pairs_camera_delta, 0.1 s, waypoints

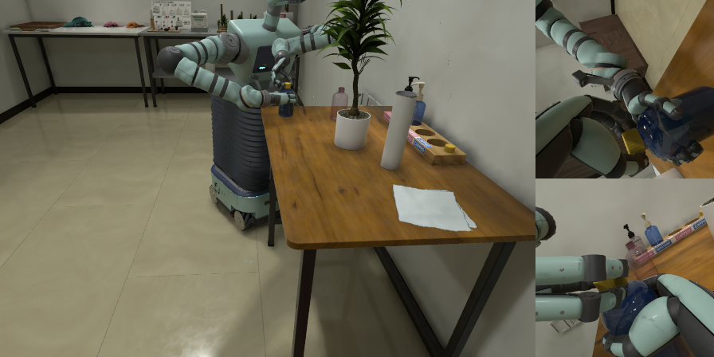R 82 -327 1345, 41 -25 88, 91 24 -35, 33, tips 15 17 102, 20 63 103, 5 63 105. L 74 -365 1302, 52 79 -31, 77 -29 56, 28, tips 15 -18 104, 25 -58 103, 6 -60 104. Base. Camera 1180, 2 -87 -49

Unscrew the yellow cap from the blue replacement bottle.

R: position x=+0 y=+4 z=+1 rotation rx=-0.4 ry=+0.7 rz=-0.5 grip=-14 thumb thumb_x=+1 thumb_y=+42 thumb_z=-19 index index_x=-3 index_y=-27 index_z=-8 middle middle_x=-1 middle_y=-15 middle_z=-5 | L: position x=+1 y=+3 z=+2 rotation rx=+0.6 ry=-0.3 rz=-0.5 grip=+24 thumb thumb_x=-2 thumb_y=+11 thumb_z=+0 index index_x=-2 index_y=-19 index_z=+2 middle middle_x=+0 middle_y=-12 middle_z=+1 | base forward=+0 left=+0 turn_left=+0.0
